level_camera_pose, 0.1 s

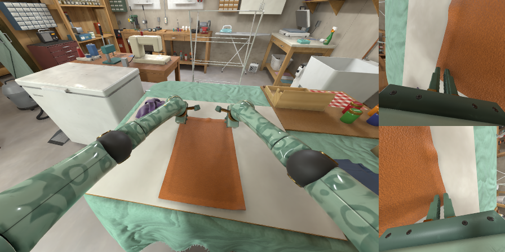R 213 469 571, -3 77 64, 10 -63 77, 10. L -21 471 600, 18 78 60, -11 62 -77, 10. Base. Head 8 42. Camera 1299, 0 67 74, 100 0 0
R553617393497577564510437577010 L495618400518578560489562423010 B500500500 E500500

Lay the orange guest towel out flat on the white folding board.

R553613392497577564510437577015 L494614399518578560489562422015
